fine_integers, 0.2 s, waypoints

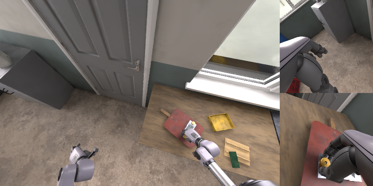R 202 -377 55, 0 -1 -100, 98 21 0, 16, tips 14 30 124, 22 62 125, 5 61 124, -12 43 55, -28 40 50. L 294 324 179, 12 1 -99, -61 -79 -9, 96, tips 15 12 123, 26 -105 124, 5 -106 125, -16 -106 122, -40 -102 103. Base. Head -15 63. Camera 221 -16 953, 44 -12 -89, -26 -97 0
20191,-37692,5498,19644,24391,-115,1649,1394,3045,12355,2182,6245,12535,500,6143,12445,-1175,4253,5541,-2773,4004,5049,29355,32442,17871,-29123,10087,-1755,9600,1501,1196,12309,2592,-10542,12444,500,-10618,12530,-1612,-10640,12166,-3972,-10203,10318,0,0,0,-2606,10986

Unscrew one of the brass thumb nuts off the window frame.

20143,-37655,5251,14836,27714,-169,245,1817,6190,10970,2037,4495,11887,500,4702,11788,-1165,4258,5533,-2740,3966,5085,29365,32499,17897,-29110,10087,-1757,9600,1500,1195,12310,2591,-10540,12445,500,-10616,12531,-1612,-10640,12166,-3972,-10202,10319,-10,-15,4,-2501,10986
